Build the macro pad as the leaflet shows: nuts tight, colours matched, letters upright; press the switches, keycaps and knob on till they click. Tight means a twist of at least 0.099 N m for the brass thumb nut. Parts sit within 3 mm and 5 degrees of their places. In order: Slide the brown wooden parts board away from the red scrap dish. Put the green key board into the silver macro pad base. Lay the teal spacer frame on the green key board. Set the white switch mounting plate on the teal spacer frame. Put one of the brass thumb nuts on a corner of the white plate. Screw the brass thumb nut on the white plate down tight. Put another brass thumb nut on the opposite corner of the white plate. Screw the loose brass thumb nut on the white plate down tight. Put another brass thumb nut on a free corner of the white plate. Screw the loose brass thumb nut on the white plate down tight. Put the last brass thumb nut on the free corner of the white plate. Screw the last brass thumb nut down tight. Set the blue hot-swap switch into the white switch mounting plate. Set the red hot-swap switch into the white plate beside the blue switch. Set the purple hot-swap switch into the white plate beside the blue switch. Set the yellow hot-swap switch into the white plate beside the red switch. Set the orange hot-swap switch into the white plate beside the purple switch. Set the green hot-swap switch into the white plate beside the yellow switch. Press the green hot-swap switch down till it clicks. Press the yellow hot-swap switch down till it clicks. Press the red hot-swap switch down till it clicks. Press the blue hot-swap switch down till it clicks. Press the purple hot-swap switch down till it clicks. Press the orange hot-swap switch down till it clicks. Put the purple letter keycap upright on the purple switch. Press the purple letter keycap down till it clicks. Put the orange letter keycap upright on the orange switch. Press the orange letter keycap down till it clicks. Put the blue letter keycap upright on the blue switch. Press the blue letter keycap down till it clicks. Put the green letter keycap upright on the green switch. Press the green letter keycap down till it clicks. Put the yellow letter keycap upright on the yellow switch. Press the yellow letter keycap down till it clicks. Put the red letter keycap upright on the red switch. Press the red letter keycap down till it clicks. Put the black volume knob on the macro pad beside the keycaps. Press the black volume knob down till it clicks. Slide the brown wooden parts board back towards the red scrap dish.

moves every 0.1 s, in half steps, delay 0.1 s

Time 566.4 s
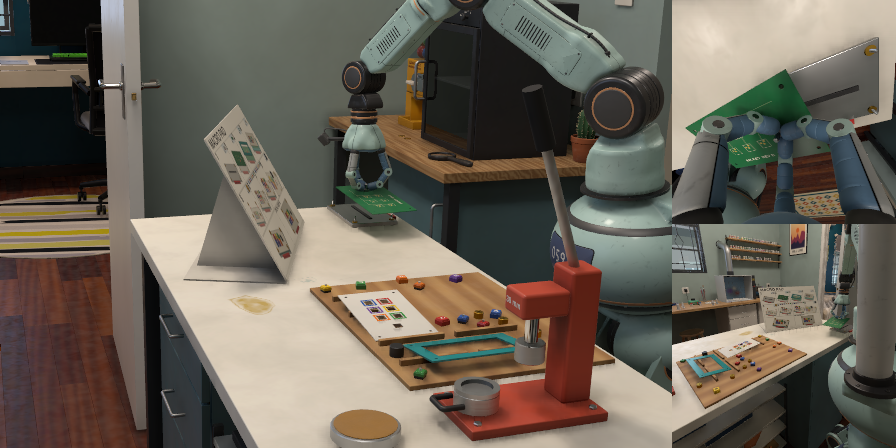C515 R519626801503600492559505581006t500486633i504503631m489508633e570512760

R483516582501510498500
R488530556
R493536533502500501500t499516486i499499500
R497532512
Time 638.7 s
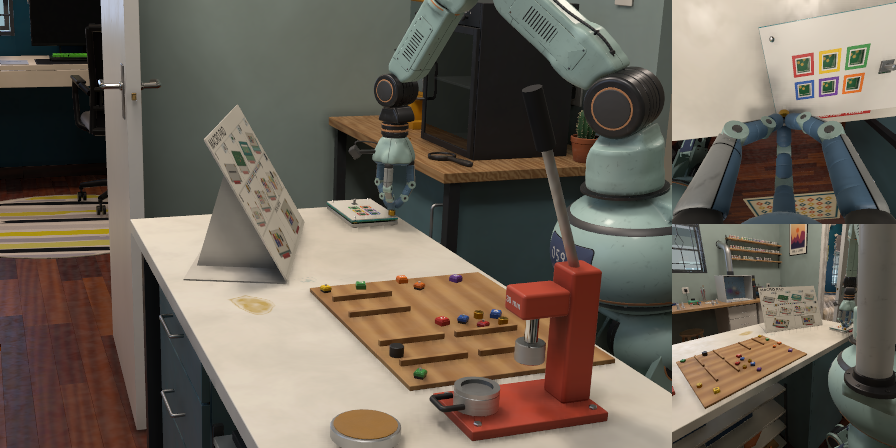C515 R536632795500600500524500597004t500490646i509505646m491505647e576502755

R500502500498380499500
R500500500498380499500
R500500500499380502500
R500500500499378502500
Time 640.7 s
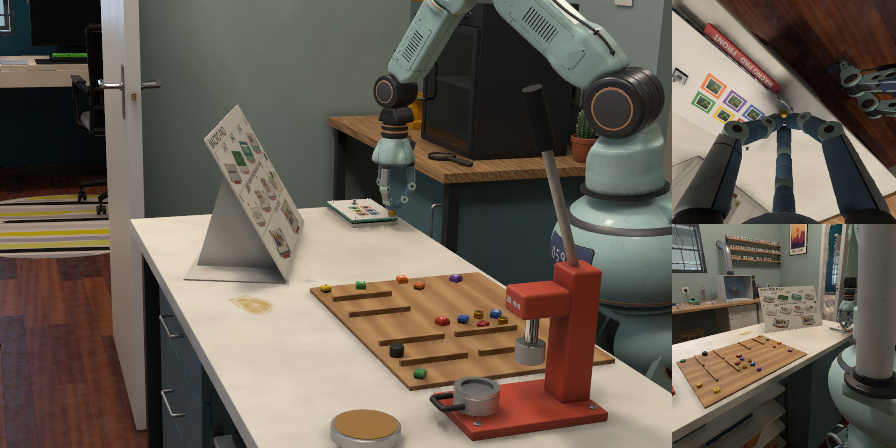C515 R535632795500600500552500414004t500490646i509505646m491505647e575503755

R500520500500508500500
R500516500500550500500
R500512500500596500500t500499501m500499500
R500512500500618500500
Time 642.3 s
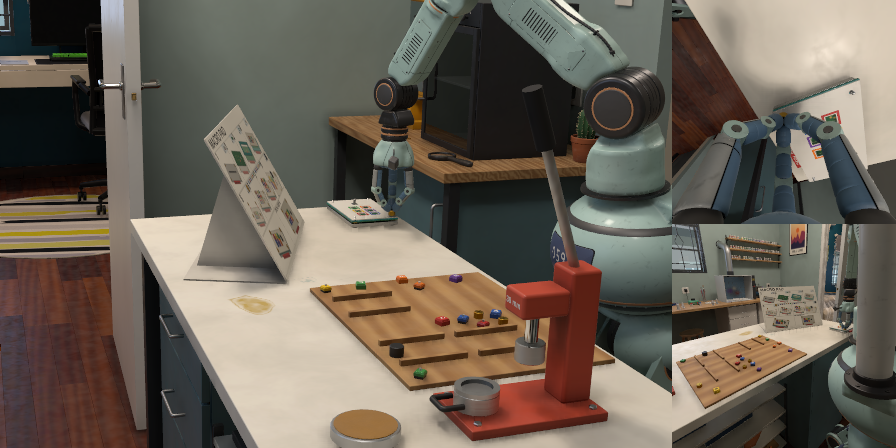C515 R535634795500600500425500566004t500490646i508505646m491505647e575504756

R501512498501620498500t500498502i500502501
R501510498500620500500m501499500
R500510500500622500500
R500512500500620500500t500497502
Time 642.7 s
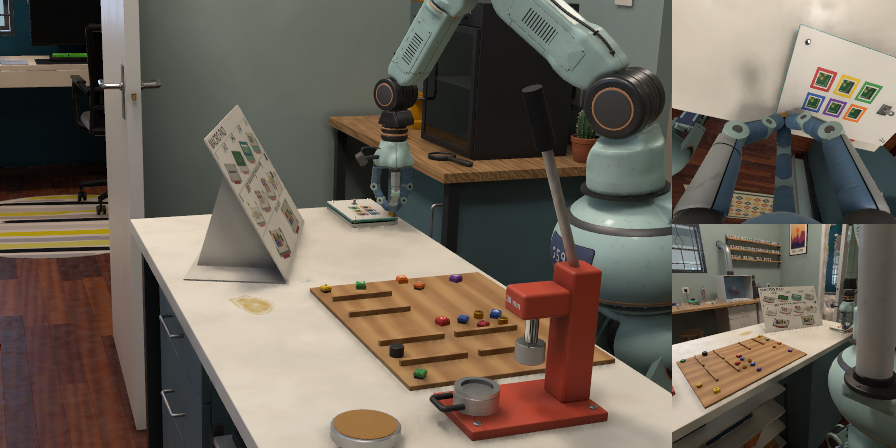C515 R535634795500600500505500600004t500491646i508505646m491505647e575504756

R500512500500620500500i500501501
R500512500501624498500t500496502
R500512500501622498500m501498499
R500512500500622500500
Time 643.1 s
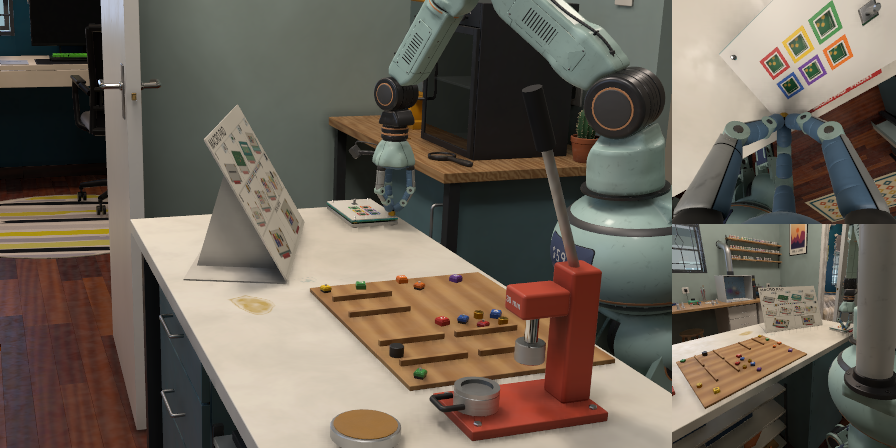C515 R535634795500600500581500559004t500491647i508505647m491505647e575504756

R500512500500620500500
R500512500500624500500t500495501
R500512500501614498500
R500512500499572497500
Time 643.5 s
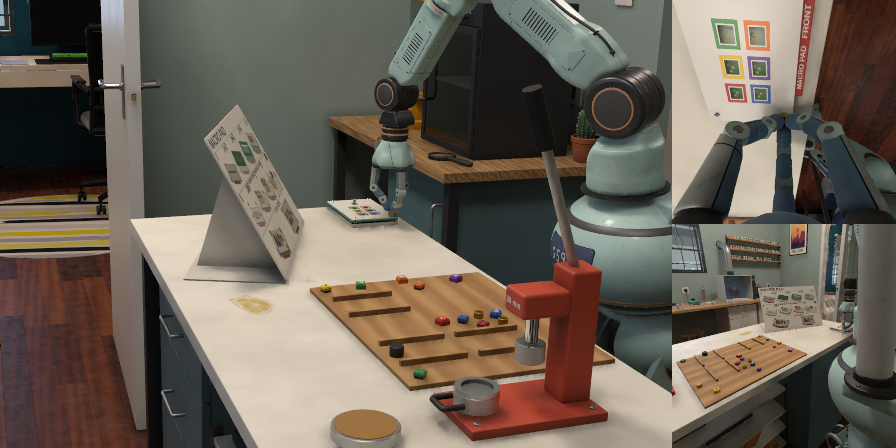C515 R536634795499600500596501473004t500491647i508505647m491505647e575504756

Rm502499499
R498510499500506500500i501502501
Rt500502500
Rt500503499i499501500
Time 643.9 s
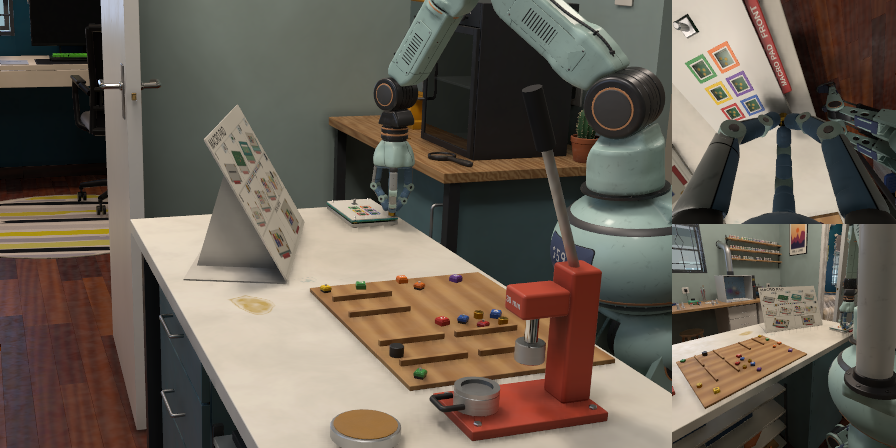C515 R536634795500600500583500444006t500486648i508504646m491505646e575504756

Rt500506497i495497498m505497498
R500498500t500507496i493496496m506496496
R500486500500492500500
R497486501499450502500t500504498i492496496m507496496
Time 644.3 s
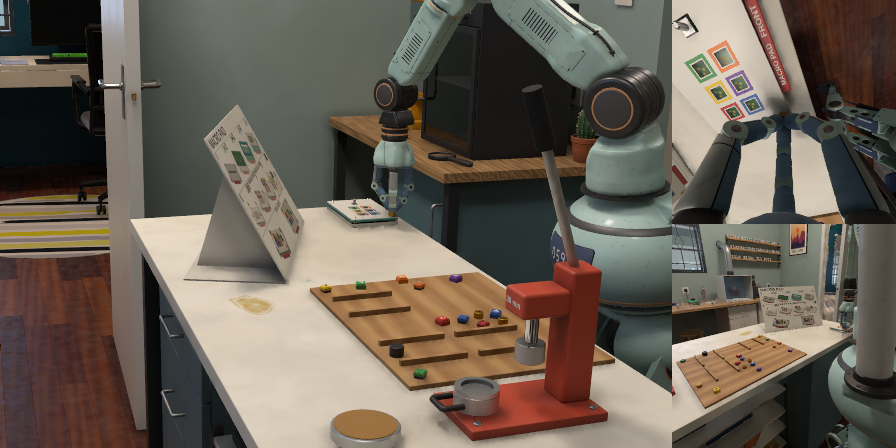C515 R536634795500600500583500445001t500492645i508504646m492504645e575504756

R500492500499406502500
R500500500500384500500t500504498i492496496m507496497
R500502500500382500500t500505498i491496495m508496496
R500502500498378499500t500498502i502502502m498502502
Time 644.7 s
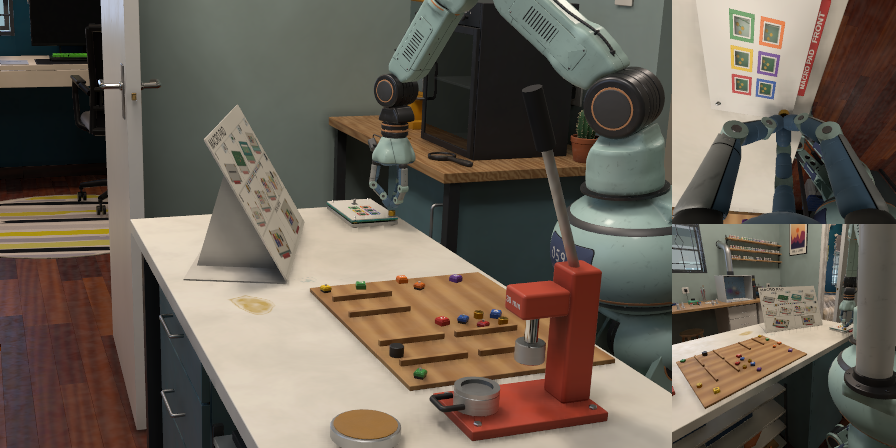C515 R535632795500600500600500510000t500492645i506503645m494503645e576503755

R502500501498378499500
R500500500499382502500i502502501
R500500500499378502500
R500500500500380500500
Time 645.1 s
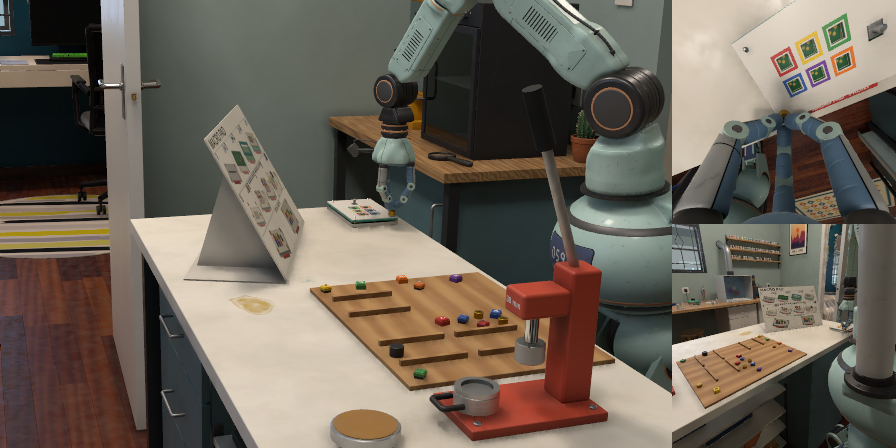C515 R535632795500600500554500584003t500490647i508505647m492505647e576503755

R500500500500380500500
R500502500500378500500
R500502500498380499500
R500500500498380499500
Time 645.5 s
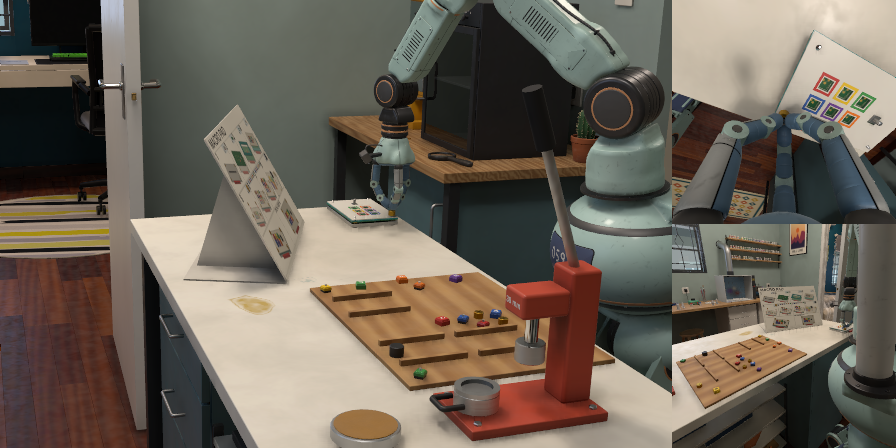C515 R535632795500600501467500594004t500490647i508505647m492505647e576503755

R500500500499382502500
R500500500499378502500
R500500500500380500500
R500502500500378500500
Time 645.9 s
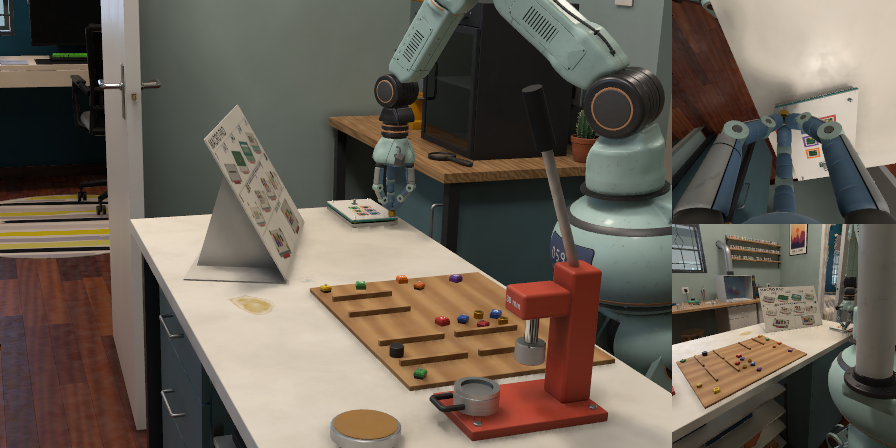C515 R535632795500600500406500534004t500490647i508505647m492505647e576503755

R500502500498380499500
R500500500498382499500
R500500500500382500500
R500500500500380500500
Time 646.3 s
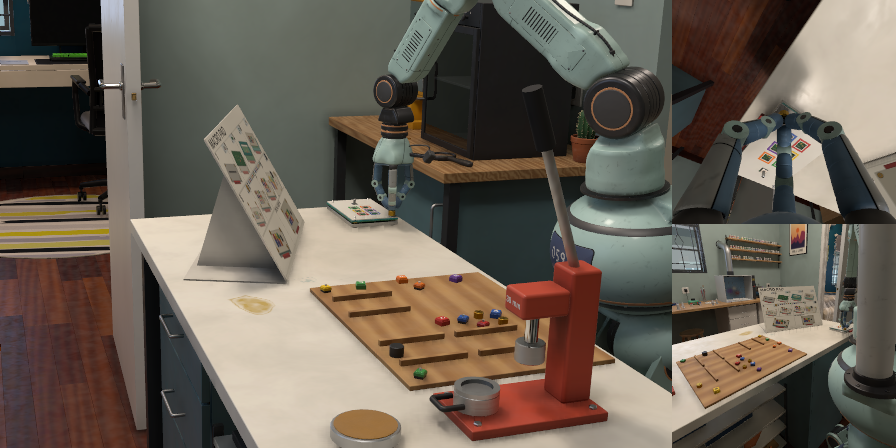C515 R535632795500600500415500447004t500490647i508505647m492505647e576503756

R500500500500380500500
R500500500499380502500
R500500500499382502500
R500500500500380500500
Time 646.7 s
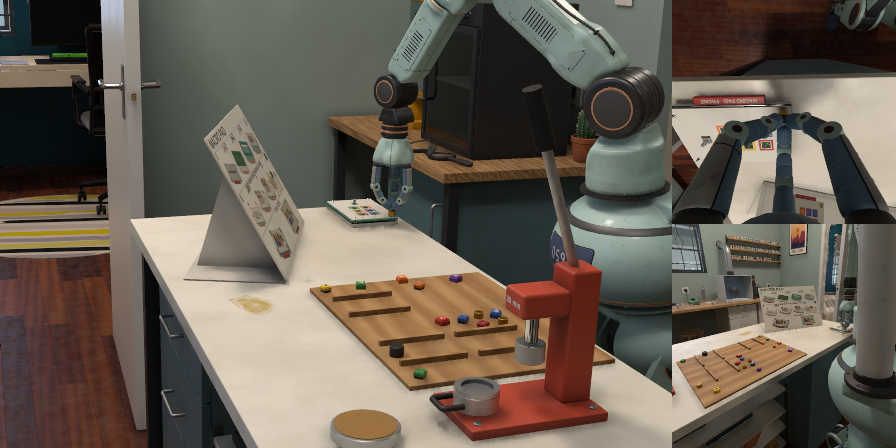C515 R535632795500600500489500401004t500490647i508505647m492505647e576503755

R500500500500388500500
R500502500500430500500
R500502500500476500500
hold
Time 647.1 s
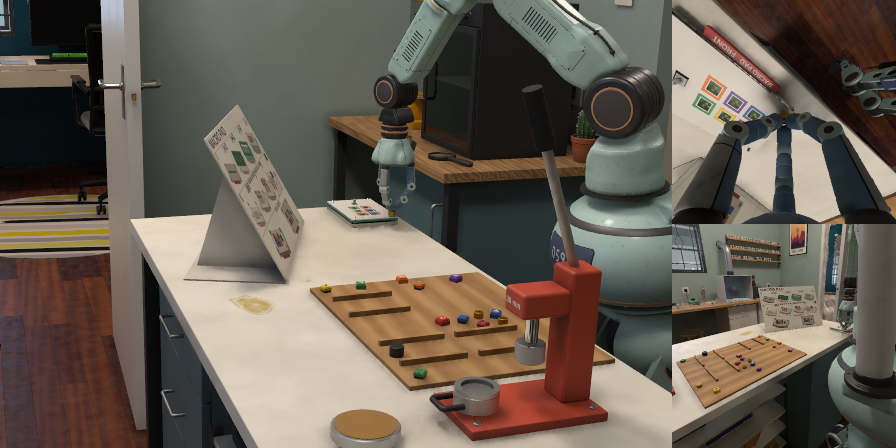C515 R535632795500600500551500414004t500490647i508505647m492505647e575503755

hold
R500510500
R500520500500510500500
R500516500500550500500
